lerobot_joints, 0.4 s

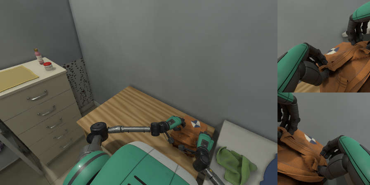R joints 85 45 -78 116 3 -64 81, 647 -69 93, 61 10 -79, 79 7 61, 25, tips 15 27 124, 21 67 125, 4 67 125, -13 66 122, -28 68 110. L joints 71 47 -61 112 14 -41 63, 653 55 96, 54 -33 -77, -75 23 -62, 12, tips 16 -36 122, 21 -61 124, 4 -65 125, -13 -61 121, -28 -63 109. Torso joints 128. Base. Camera 48 -37 812, 62 47 -63, 62 -79 3
{"right_j1.pos": 84.6, "right_j2.pos": 45.0, "right_j3.pos": -77.9, "right_j4.pos": 116.1, "right_j5.pos": 3.2, "right_j6.pos": -63.7, "right_j7.pos": 80.8, "right_grip.pos": 26, "right_thumb_x.pos": 15.2, "right_thumb_y.pos": 27.2, "right_thumb_z.pos": 124.3, "right_index_x.pos": 20.8, "right_index_y.pos": 67.3, "right_index_z.pos": 125.2, "right_middle_x.pos": 4.1, "right_middle_y.pos": 67.4, "right_middle_z.pos": 125.1, "right_ring_x.pos": -12.5, "right_ring_y.pos": 66.0, "right_ring_z.pos": 122.0, "right_little_x.pos": -27.5, "right_little_y.pos": 67.8, "right_little_z.pos": 109.5, "left_j1.pos": 71.1, "left_j2.pos": 46.9, "left_j3.pos": -61.4, "left_j4.pos": 112.4, "left_j5.pos": 13.8, "left_j6.pos": -40.6, "left_j7.pos": 63.4, "left_grip.pos": 13, "left_thumb_x.pos": 16.0, "left_thumb_y.pos": -35.9, "left_thumb_z.pos": 122.2, "left_index_x.pos": 21.1, "left_index_y.pos": -61.5, "left_index_z.pos": 124.3, "left_middle_x.pos": 3.8, "left_middle_y.pos": -64.6, "left_middle_z.pos": 124.6, "left_ring_x.pos": -12.7, "left_ring_y.pos": -61.4, "left_ring_z.pos": 121.4, "left_little_x.pos": -27.5, "left_little_y.pos": -63.3, "left_little_z.pos": 109.4, "t1.pos": 128.4, "forward.pos": 0.0, "left.pos": 0.0, "turn_left.pos": 0.0}

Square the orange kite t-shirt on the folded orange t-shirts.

{"right_j1.pos": 84.2, "right_j2.pos": 45.4, "right_j3.pos": -78.0, "right_j4.pos": 116.7, "right_j5.pos": 2.8, "right_j6.pos": -63.8, "right_j7.pos": 81.0, "right_grip.pos": 17, "right_thumb_x.pos": 15.8, "right_thumb_y.pos": 35.8, "right_thumb_z.pos": 123.0, "right_index_x.pos": 20.9, "right_index_y.pos": 63.4, "right_index_z.pos": 124.9, "right_middle_x.pos": 4.1, "right_middle_y.pos": 65.3, "right_middle_z.pos": 124.8, "right_ring_x.pos": -12.5, "right_ring_y.pos": 61.7, "right_ring_z.pos": 122.0, "right_little_x.pos": -27.6, "right_little_y.pos": 63.5, "right_little_z.pos": 109.5, "left_j1.pos": 70.6, "left_j2.pos": 47.3, "left_j3.pos": -61.2, "left_j4.pos": 113.0, "left_j5.pos": 13.4, "left_j6.pos": -40.6, "left_j7.pos": 63.7, "left_grip.pos": 3, "left_thumb_x.pos": 15.7, "left_thumb_y.pos": -41.3, "left_thumb_z.pos": 120.4, "left_index_x.pos": 21.1, "left_index_y.pos": -56.2, "left_index_z.pos": 123.4, "left_middle_x.pos": 3.8, "left_middle_y.pos": -60.7, "left_middle_z.pos": 123.6, "left_ring_x.pos": -12.7, "left_ring_y.pos": -58.0, "left_ring_z.pos": 121.5, "left_little_x.pos": -27.6, "left_little_y.pos": -60.8, "left_little_z.pos": 109.4, "t1.pos": 128.4, "forward.pos": 0.0, "left.pos": 0.2, "turn_left.pos": 0.0}
